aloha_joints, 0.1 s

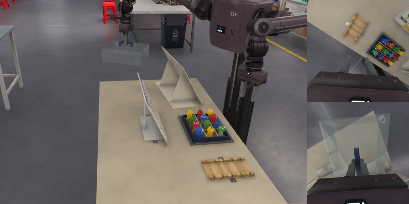R joints 138 62 -142 85 -84 21 -23, 475 -469 346, 0 0 -100, -79 -61 0, 14. L joints 135 66 -136 105 -82 15 -58, 442 382 314, 0 1 -100, -2 -100 -1, 43. Torso joints 844. Base. Camera 1451 976 840, -57 -68 -46, -78 63 3
[2.361, 1.155, -2.380, 1.836, -1.433, 0.257, -1.018, 0.39, 2.416, 1.088, -2.484, 1.492, -1.470, 0.361, -0.405, 0.12, 0.844, 0.000, 0.000, 0.000]

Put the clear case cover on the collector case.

[2.361, 1.153, -2.380, 1.834, -1.433, 0.259, -1.019, 0.39, 2.425, 0.996, -2.438, 1.579, -1.464, 0.420, -0.141, 0.00, 0.843, 0.000, 0.000, 0.000]
